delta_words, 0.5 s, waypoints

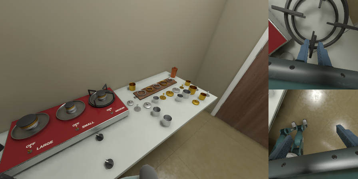R 433 183 197, 0 100 0, 99 0 -11, 110. L -518 430 39, 17 98 -5, -23 -1 -97, 21. Base. Camera 567, 0 60 80, 100 0 0

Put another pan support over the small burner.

R right 0 L right 0 tipaway 0 close 21 B500500500
